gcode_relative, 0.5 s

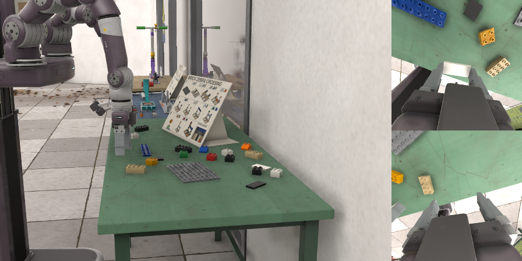R 397 -333 115, 0 0 -100, 0 -100 0, 94. L 370 -111 70, 1 -1 -100, 37 -93 1, 63. Base. Camera 612 -1736 480, 1 98 -22, 100 -1 0

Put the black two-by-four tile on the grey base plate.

T1 G91 G1 X-0.4 Y0.3 Z0.3
T2 G91 G1 X-0.6 Y0.4 Z0.5 A0.0 B0.0 C0.0 S53.0
M100 (base) 35.6 -49.0 4.5
